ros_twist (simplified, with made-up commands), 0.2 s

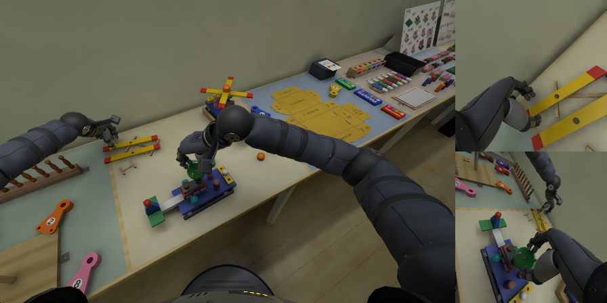R 428 92 172, 1 1 -100, 37 93 2, 44, tips 16 15 124, 24 77 126, 6 72 124, -10 42 58, -22 41 53. L 638 475 46, 0 0 -100, -95 -32 -1, 42, tips 15 -19 124, 24 -75 125, 6 -75 125, -10 -40 66, -21 -39 59. Base. Head 0 52. Camera 126 0 622, 62 0 -78, 0 -100 0

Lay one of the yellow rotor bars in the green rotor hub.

right_twist: {linear: {x: 0.001, y: 0.000, z: -0.040}, angular: {x: -0.02, y: 0.00, z: 0.02}}
right_gripper: {position: 0.029}
right_thumb: {thumb_x: 0.000, thumb_y: 0.000, thumb_z: 0.000}
right_index: {index_x: 0.000, index_y: 0.000, index_z: 0.000}
right_middle: {middle_x: 0.000, middle_y: 0.000, middle_z: 0.000}
right_ring: {ring_x: 0.000, ring_y: 0.000, ring_z: 0.000}
right_little: {little_x: 0.000, little_y: 0.000, little_z: 0.000}
left_twist: {linear: {x: 0.006, y: -0.021, z: -0.054}, angular: {x: 0.00, y: 0.00, z: 0.00}}
left_gripper: {position: 0.041}
left_thumb: {thumb_x: 0.000, thumb_y: 0.000, thumb_z: 0.000}
left_index: {index_x: 0.000, index_y: 0.000, index_z: 0.000}
left_middle: {middle_x: 0.000, middle_y: 0.000, middle_z: 0.000}
left_ring: {ring_x: 0.000, ring_y: 0.000, ring_z: 0.000}
left_little: {little_x: 0.000, little_y: 0.000, little_z: 0.000}
cmd_vel: {linear: {x: 0.000, y: 0.000}, angular: {z: 0.00}}
head: {pan: 0.00, tilt: 0.00}
